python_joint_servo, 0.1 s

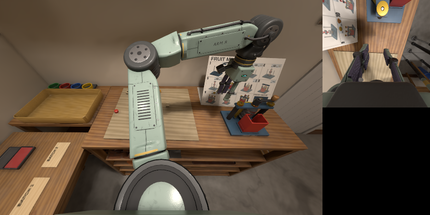R joints -16 113 78 96 -114 -98 4, 618 -297 1002, 1 -1 -100, -100 -3 -1, 39. Torso joints 609. Base. Head 0 49. Camera 234 0 1336, 66 0 -75, 0 -100 0
arm.servo_j([-0.271, 1.981, 1.359, 1.667, -1.998, -1.715, 0.070])
arm.gripper.move(0.039)
torso.move(0.609)
base.move(0.000, 0.000, 0.000)
head.move(0.002, 0.848)

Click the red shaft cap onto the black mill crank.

arm.servo_j([-0.427, 1.951, 1.325, 1.776, -1.999, -1.713, 0.114])
